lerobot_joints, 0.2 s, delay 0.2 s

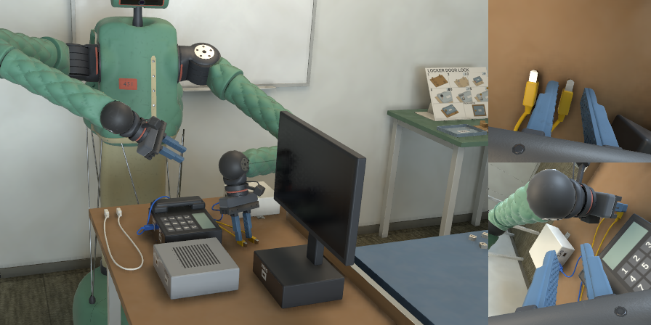R joints 111 34 -120 103 -16 31 -34, 768 51 271, -6 84 -54, 77 -31 -56, 25. L joints 56 42 -61 102 -132 93 73, 832 233 35, 28 12 -95, 39 -92 0, 26. Torso joints 638. Base. Camera 2467 -237 828, -91 26 -32, 25 97 5
{"right_j1.pos": 110.8, "right_j2.pos": 34.5, "right_j3.pos": -119.7, "right_j4.pos": 102.8, "right_j5.pos": -15.9, "right_j6.pos": 31.1, "right_j7.pos": -33.9, "right_grip.pos": 23, "left_j1.pos": 55.6, "left_j2.pos": 41.6, "left_j3.pos": -61.5, "left_j4.pos": 101.9, "left_j5.pos": -131.7, "left_j6.pos": 93.3, "left_j7.pos": 73.2, "left_grip.pos": 24, "t1.pos": 638.0, "forward.pos": 0.0, "left.pos": 0.0, "turn_left.pos": 0.0}

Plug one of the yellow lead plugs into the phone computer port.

{"right_j1.pos": 110.8, "right_j2.pos": 34.5, "right_j3.pos": -119.7, "right_j4.pos": 102.8, "right_j5.pos": -15.9, "right_j6.pos": 31.0, "right_j7.pos": -33.9, "right_grip.pos": 23, "left_j1.pos": 55.0, "left_j2.pos": 41.8, "left_j3.pos": -61.9, "left_j4.pos": 102.1, "left_j5.pos": -133.7, "left_j6.pos": 92.2, "left_j7.pos": 74.2, "left_grip.pos": 24, "t1.pos": 638.1, "forward.pos": 0.0, "left.pos": 0.0, "turn_left.pos": 0.0}
